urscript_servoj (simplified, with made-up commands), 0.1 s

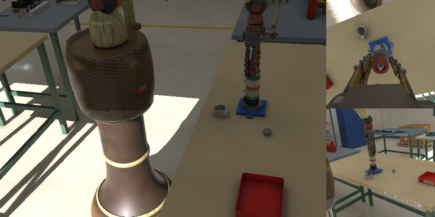R joints -28 29 32 79 0 39 -160, 586 292 197, 0 0 -100, -14 99 0, 56. Torso joints 422. Base. Camera 1309 -980 978, -59 59 -55, 74 66 -9
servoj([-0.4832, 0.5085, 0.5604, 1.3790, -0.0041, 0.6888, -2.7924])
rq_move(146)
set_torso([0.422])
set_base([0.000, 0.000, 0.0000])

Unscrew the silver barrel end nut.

servoj([-0.4826, 0.5079, 0.5605, 1.3799, -0.0048, 0.6895, -2.9060])
rq_move(127)
